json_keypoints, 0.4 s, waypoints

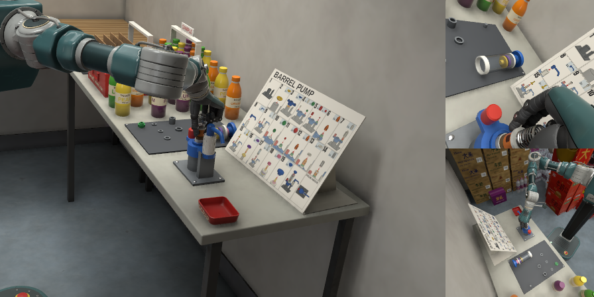R 486 -278 132, -1 0 -100, 97 24 -1, 21, tips 15 25 124, 24 61 125, 6 61 125, -10 40 66, -22 39 60. Base. Camera -603 -1378 763, 67 62 -40, 71 -70 11
{"arm": {"points": [487.1, -278.1, 251.8, 466.8, -283.4, 131.9, 506.1, -273.6, 131.6], "thumb": [15.1, 25.4, 124.4], "index": [23.8, 61.1, 125.4], "middle": [6.2, 60.8, 125.1], "ring": [-9.9, 40.0, 66.2], "little": [-21.6, 39.1, 59.8]}, "base": [0.0, 0.0, 0.000]}

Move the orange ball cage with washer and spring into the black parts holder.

{"arm": {"points": [482.1, -258.2, 278.8, 469.9, -261.3, 158.9, 492.9, -255.6, 158.7], "thumb": [15.2, 32.0, 123.4], "index": [22.9, 58.4, 125.0], "middle": [6.2, 58.9, 124.3], "ring": [-9.9, 40.0, 63.2], "little": [-20.6, 39.1, 56.8]}, "base": [-0.1, 0.0, 0.000]}
